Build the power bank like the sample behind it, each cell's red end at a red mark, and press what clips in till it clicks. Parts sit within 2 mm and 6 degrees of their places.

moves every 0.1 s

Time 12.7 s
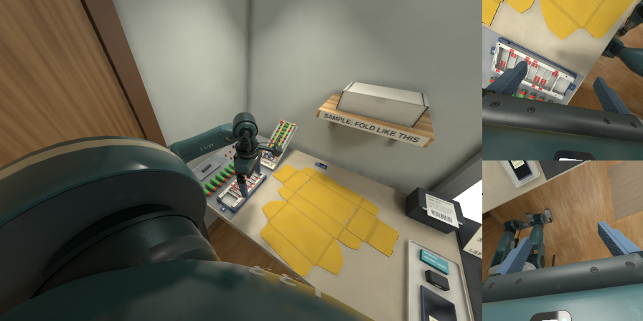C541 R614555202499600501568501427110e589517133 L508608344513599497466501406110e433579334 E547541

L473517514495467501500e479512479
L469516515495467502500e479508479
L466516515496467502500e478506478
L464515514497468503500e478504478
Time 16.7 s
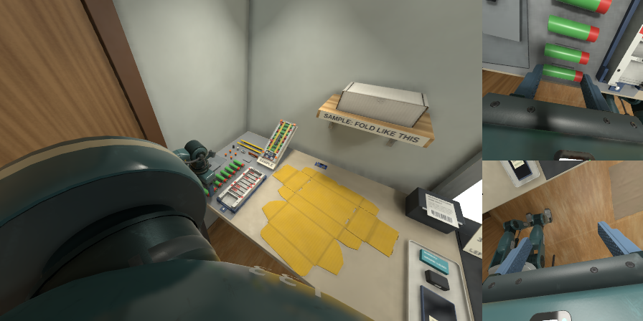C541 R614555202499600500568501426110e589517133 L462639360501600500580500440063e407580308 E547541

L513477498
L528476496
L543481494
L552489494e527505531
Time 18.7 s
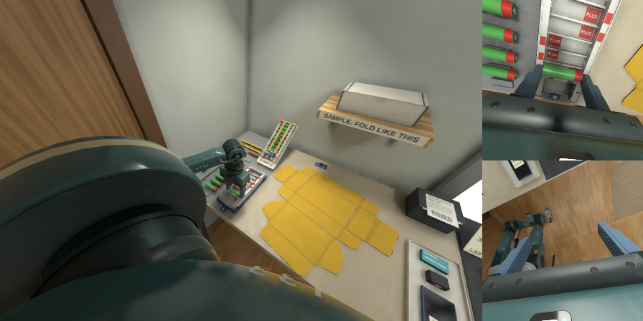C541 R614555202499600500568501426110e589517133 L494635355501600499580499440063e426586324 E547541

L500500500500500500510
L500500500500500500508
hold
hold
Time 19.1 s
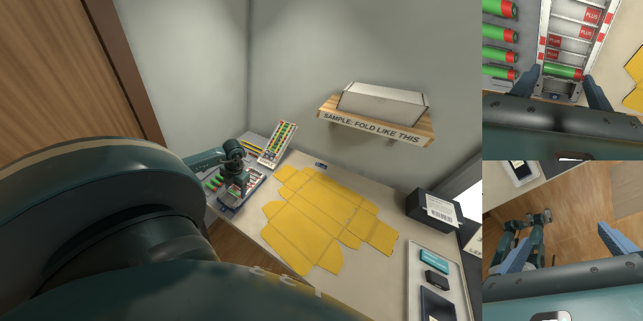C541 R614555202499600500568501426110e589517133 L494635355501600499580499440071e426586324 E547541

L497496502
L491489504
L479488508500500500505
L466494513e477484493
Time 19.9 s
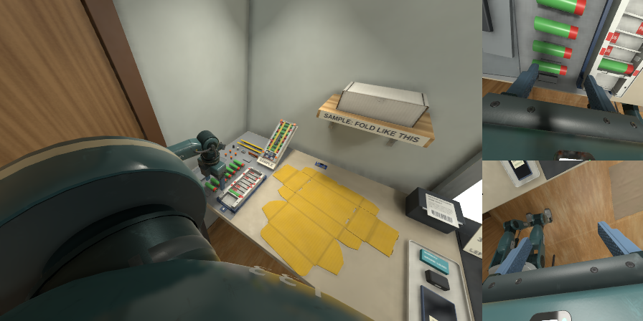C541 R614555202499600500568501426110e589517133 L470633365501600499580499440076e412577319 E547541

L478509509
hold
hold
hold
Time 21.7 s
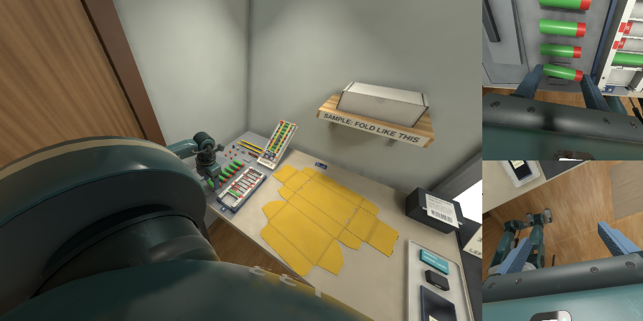C541 R614555202499600500568501426110e589517133 L468634366500600500565500424063e410574319 E547541

L513488497500547500500
L514491497500548500500e502482514
L515493496500548500500e505485514
L517495497500548500500e506486514
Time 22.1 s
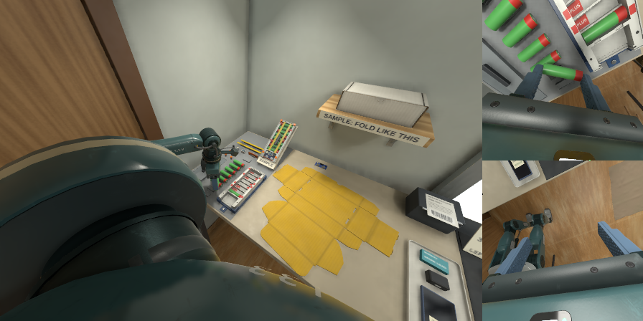C541 R614555202499600500568501427110e589517133 L474630365500600500501500400063e411566325 E547541

L517498496500548500500e508488514
L517499496500548500500e509493512
L517499496500548500500e510499510
L517500497500549500500e511504508
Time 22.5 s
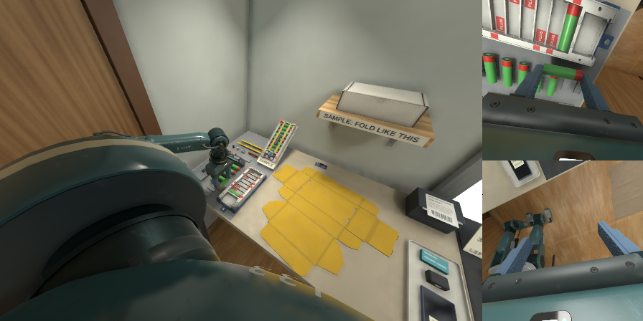C541 R614555202499600500568501427110e589517133 L482629363500600500436500423063e415563330 E547541

L517500497500549500500e511507506
L517500496500548500500e512508506
L517500496500548500500e512510505
L517500496500548500500
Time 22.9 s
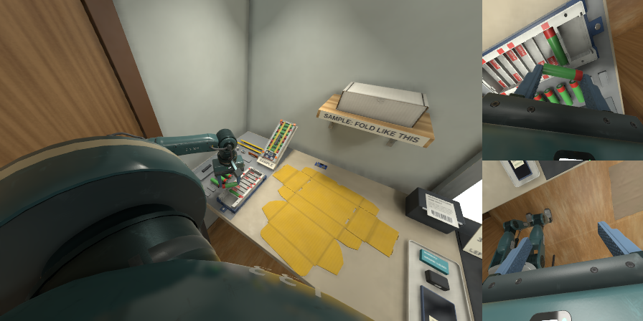C541 R614556202499600500568501426110e589517133 L489630361500600500401500483063e420566333 E547541

L517501496500548500500
L517502496500548501500
L514503498500540501500
L511503498500532500500
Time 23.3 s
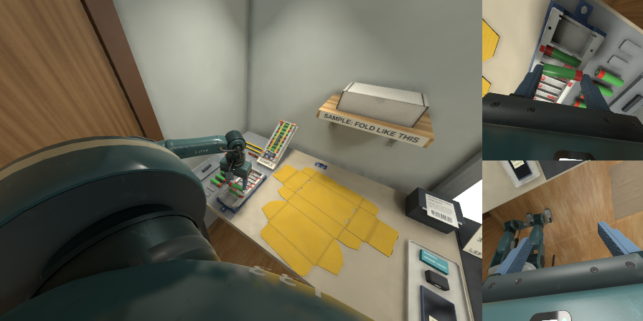C541 R614556202499600500568501426110e589517133 L496630360500600500412500547063e425570335 E547541

L505502499500518500500
hold
hold
hold
L501501500
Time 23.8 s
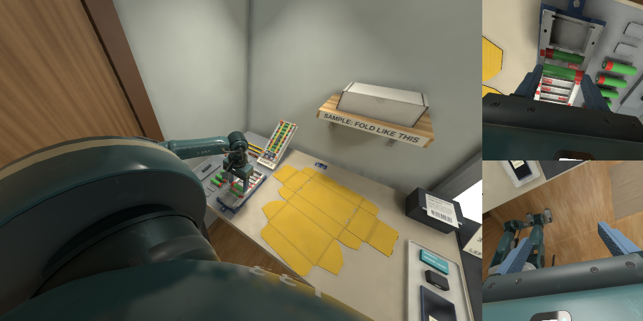C541 R614556202499600500568501426110e589517133 L497631360500600500420500560063e426570335 E547541

L502503500499500500500
L502506500
L500508500
L500509500
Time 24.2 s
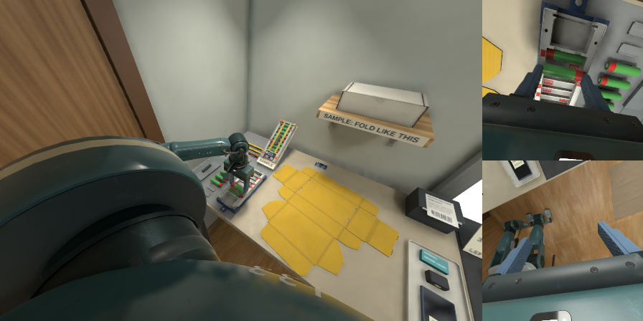C541 R614556202499600500568501426110e589517133 L498633360500600499420501561063e427571335 E547541

L500508500
L500504500
hold
L500500500
hold
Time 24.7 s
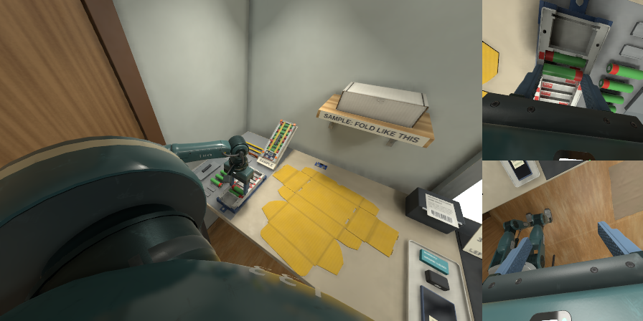C541 R614556202499600500568501426110e589517133 L498635360500600499420501560063e427572335 E547541

L500500500500500500510
L500500500500500500508
hold
hold
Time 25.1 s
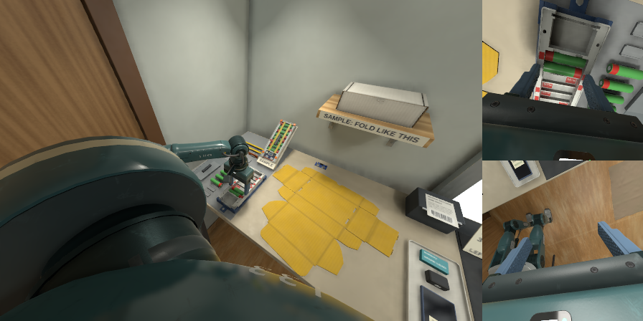C541 R614556202499600500568501426110e589517133 L498635360500600499420501560071e427572335 E547541

L500499500500499500500
L499493501500492500500
L496488502500483500505
L492490504500470500500e493497497
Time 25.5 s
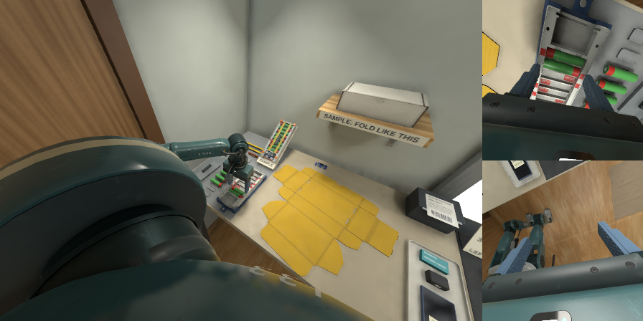C541 R614556202499600500568501426110e589517133 L497633360500600499414501550072e426571335 E547541

L488496506501459500500e491499495
L486499507500453500500e490498495
L486499507500452500500e490497495
L486500507500452500500e491498494
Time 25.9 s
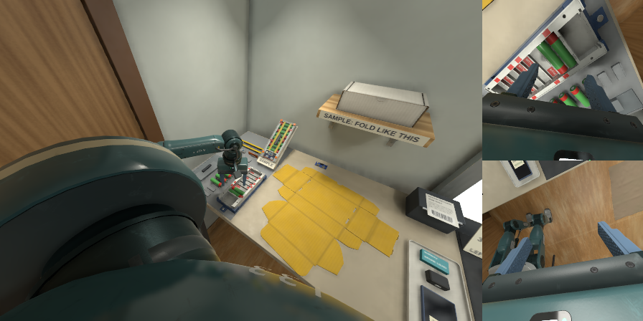C541 R614555202499600500568501427110e589517133 L492631363500600499401500489076e423570333 E547541

L486500507500452500500e491498494
L486500508501453500500e492499494
L486500508501452500500e492500494
L486500507500452500500e493501494
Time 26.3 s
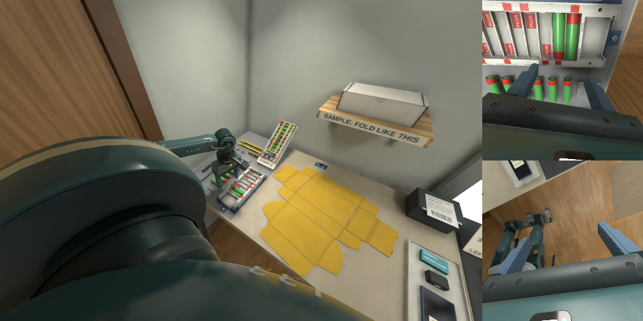C541 R614556202499600500568501427110e589517133 L485632366500600500431500428076e419570331 E547541

L486500507500452499500e494503493
L487501507500453499500e495506492
L486502507500453500500e496508492
L486503507500452500500e497510491
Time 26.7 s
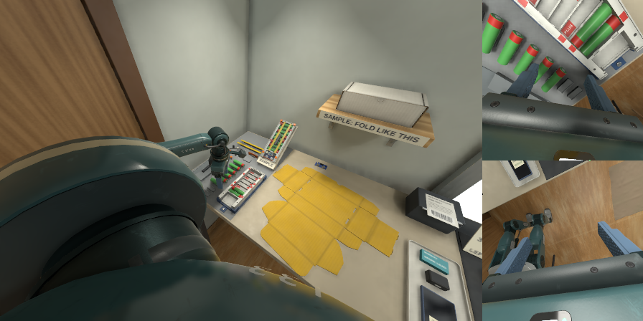C541 R614555202499600500568501427110e589517133 L480632369500600500493500400076e417572327 E547541

L486504507500452500500e498511490
L487505507500452500500e500513490
L487505507500453500500e501514490
L489505505500460500500e501513491
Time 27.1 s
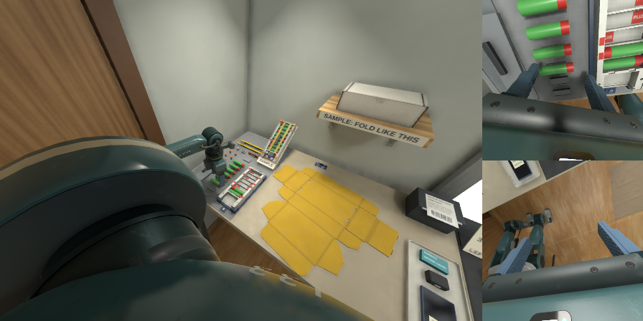C541 R614556202499600500568501426110e589517133 L474634372500600500558500419076e417577323 E547541

L492505504500469500500
L496503502500482500500
hold
hold
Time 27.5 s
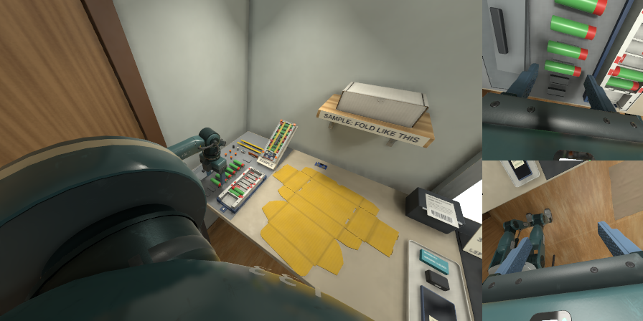C541 R614555202499600500568501427110e589517133 L472635373500600500580500440076e417580321 E547541

L500500500
L500501500
L501505500
L501509500
L501510500
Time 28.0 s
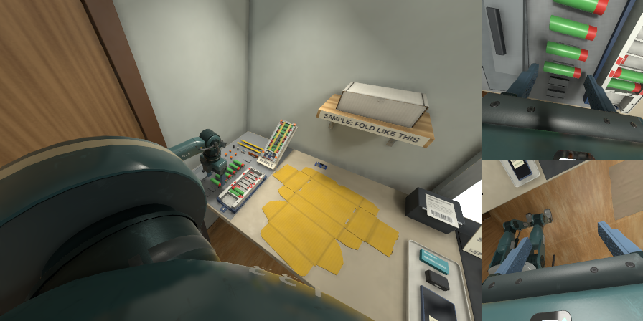C541 R614555202499600500568501426110e589517133 L472637373500600500580500440076e418581321 E547541

L500508500500500500481
L500505500
hold
hold
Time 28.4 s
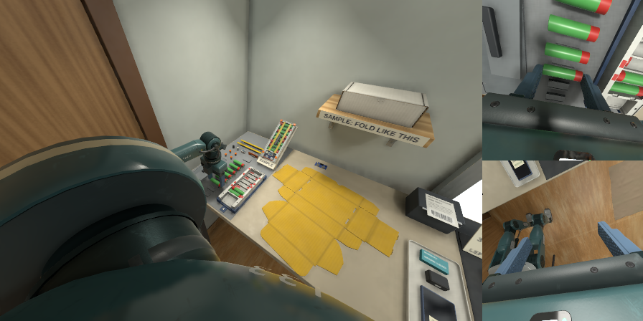C541 R614555202499600500568501426110e589517133 L472639373500600500580500440064e418581321 E547541

L500499500500501500500
L502492499500506500492
L505484499500514500500
L508482498500528500500
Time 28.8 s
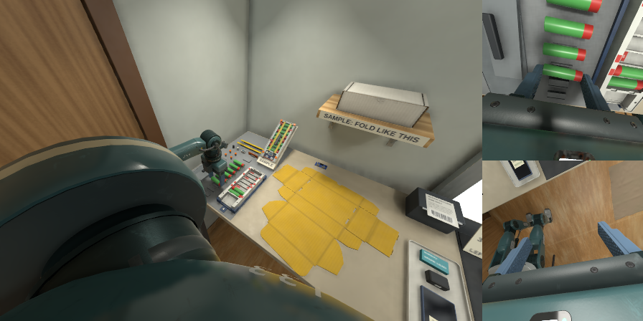C541 R614555202499600500568501426110e589517133 L473636372500600500573500432063e417579322 E547541

L510485497500541500500e499485511
L512489496500547500500e500486511
L513491495500548500500e502486511
L514493495500549500500e503487511
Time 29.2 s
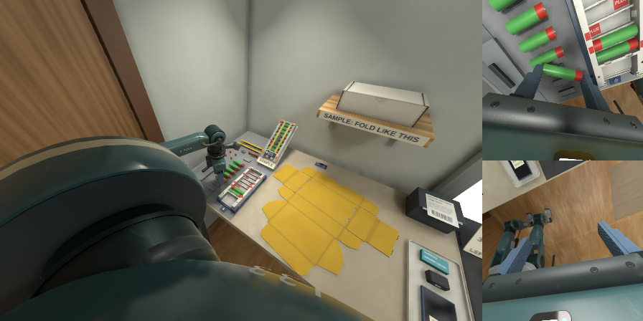C541 R614555202499600500568501426110e589517133 L477631371500600500519500402063e417573327 E547541

L516495495500549500500e505490511
L516497495500548500500e507494510
L516498495500548500500e508497508
L516500495500548500500
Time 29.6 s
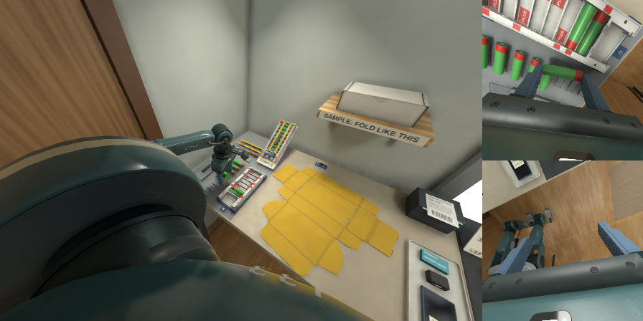C541 R614555202499600500568501426110e589517133 L484629369500600500450500413063e420570331 E547541

L516500495500548500500
L516500495500548500500
L516500495500548500500
L516500495500548500500
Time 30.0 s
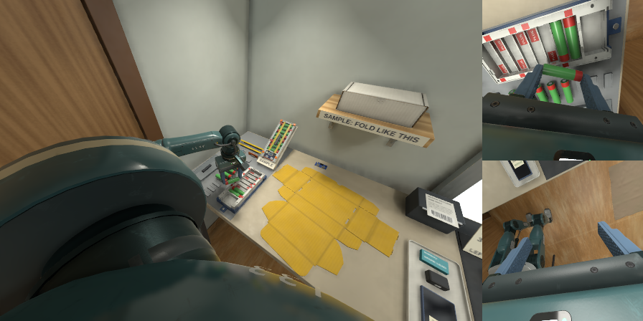C541 R614555202499600500568501426110e589517133 L491629367500600500406500465063e423570334 E547541

L517500495500549500500e512506505
L517501495500549500500e513508504
L516502495500547500500
L513503496500540500500
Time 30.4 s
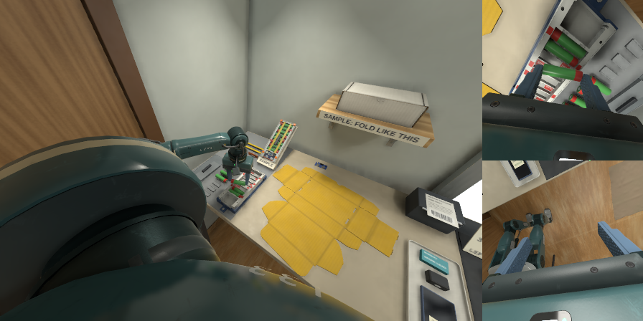C541 R614556202499600500568501426110e589517133 L498630365501600499406501534063e428572336 E547541

L510503497500532501500
L505502498500518501500
L502500499500507500500
hold
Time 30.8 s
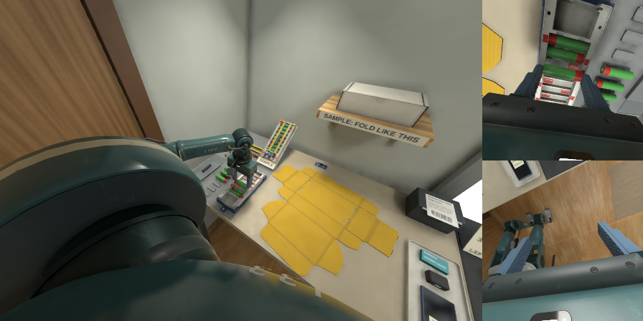C541 R614556202499600500568501426110e589517133 L501631364500600499421500561063e431573337 E547541

hold
L500502500
L500504500
L500507500
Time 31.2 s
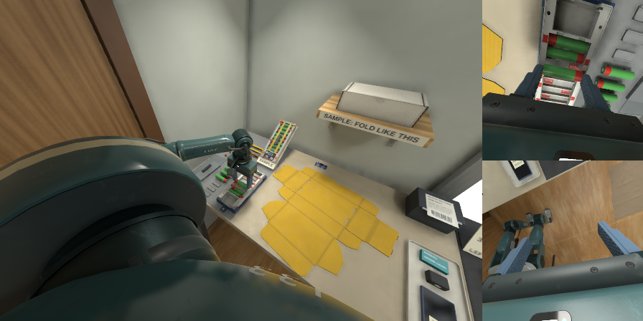C541 R614556202499600500568501427110e589517133 L501631364500600499421500561063e431573337 E547541

L500509500
L500509500
L500507500
hold
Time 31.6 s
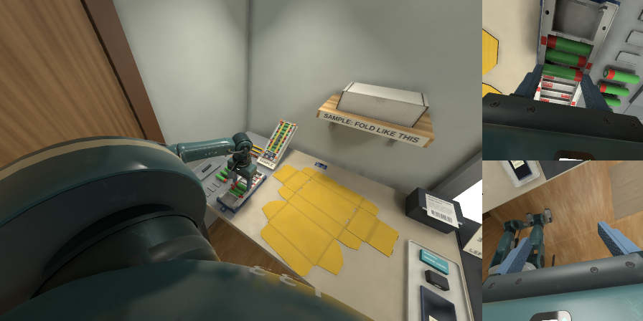C541 R614556202499600500568501427110e589517133 L501635364500600499421501561063e431574336 E547541

L500501500
hold
hold
L500500500500500500510
L500500500500500500508
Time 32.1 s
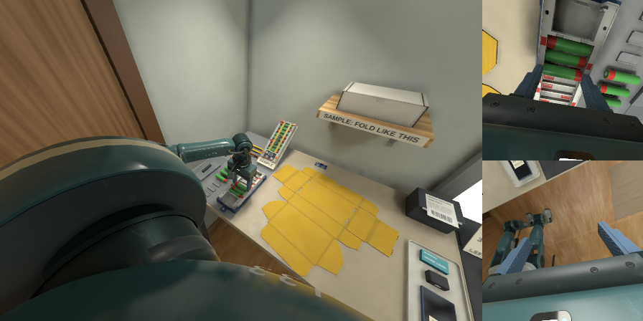C541 R614556202499600500568501426110e589517133 L501635364500600499421500561069e431574336 E547541

hold
hold
L499497501500496500500
L498491502500488500500
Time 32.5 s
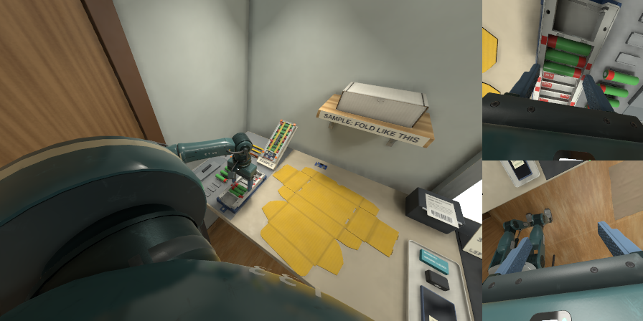C541 R614556202499600500568501426110e589517133 L501635364500600499418500557071e431574336 E547541

L495489504500476500505
L491492506500463500500e494500497
L488497507500455500500e493502495
L487500508500452500500e492502494
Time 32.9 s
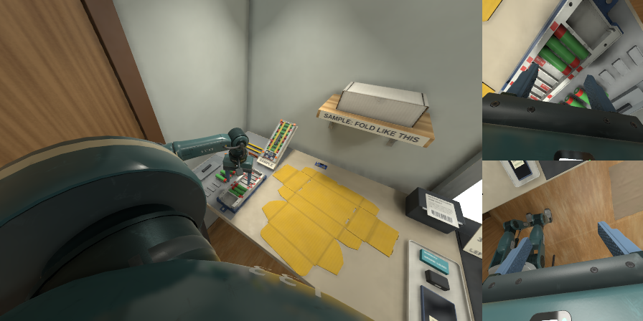C541 R614555202499600500568501427110e589517133 L497632366500600499400500507076e429574335 E547541

L487500509500452500500e493501495
L487500509500452499500e493501495
L487500509500452500500e494502495
L486500508500452500500e494503494
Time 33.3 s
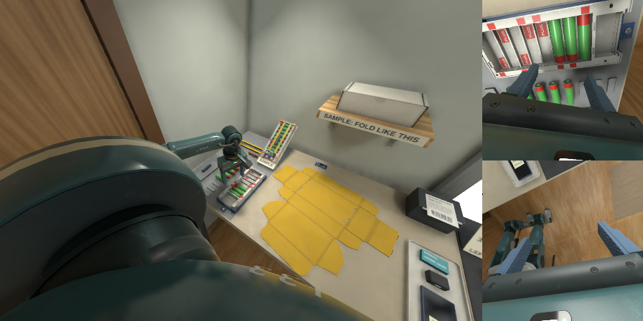C541 R614555202499600500568501426110e589517133 L491632370500600499420500441076e426574333 E547541

L487500508500453500500
L487500509501453500500
L487501509500452500500
L487501508500452500500e498508493
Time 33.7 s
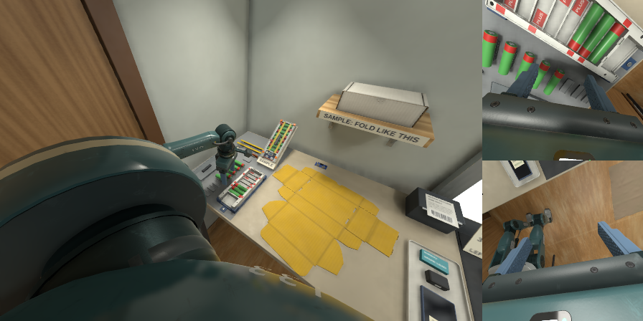C541 R614555202499600500568501426110e589517133 L485632374500600499476500403076e424575331 E547541

L487502508500452500500e500511492
L487503508500452500500e501511493
L488504509500452500500e501511493
L488506508500452500500e503512493
